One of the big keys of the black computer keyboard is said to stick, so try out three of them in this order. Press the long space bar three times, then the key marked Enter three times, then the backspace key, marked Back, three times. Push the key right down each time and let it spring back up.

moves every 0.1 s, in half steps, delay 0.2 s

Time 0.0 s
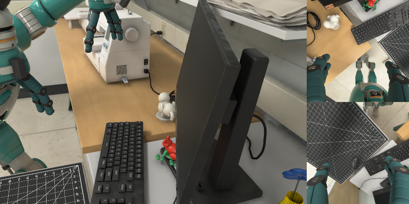C527 R441574365500600500543500590126t500425646i512574647m488574647e368529353 L468561461500600499458500409126t500575645i512426647m488426647e456521532

hold
L501508496501498498500
L503518488502496494500
L505542474504492485500
L507570462507486477500
L507590460506482473500
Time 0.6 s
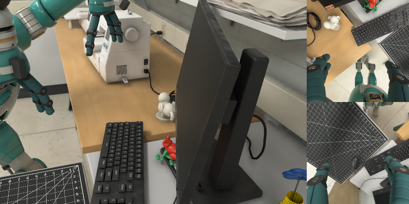C527 R441574365500600500543500590126t500425646i512574647m488574647e368529353 L469566458506600501461503408126t500575645i512426647m488426647e456522530

L506596464506482471500e507508454
L504598472506484471500e504508449
L502598478506484471500e504512443
L501602482506482471500
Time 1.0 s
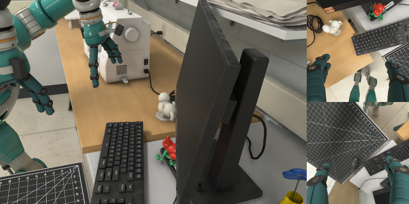C527 R441574365500600500543500590126t500425646i512574647m488574647e368529353 L471586450526596509475515404126t500575645i512426647m488426647e458524520

L502600484506482471500
L501590488507486475500
L500574494504490485500
L499552496500494492500
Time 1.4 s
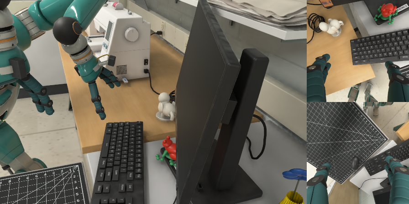C527 R441574365500600500543500590126t500425646i512574647m488574647e368529353 L472606447544588518491524403126t500575645i512426647m488426647e459529505

L501534498
L500518500
hold
L500500500
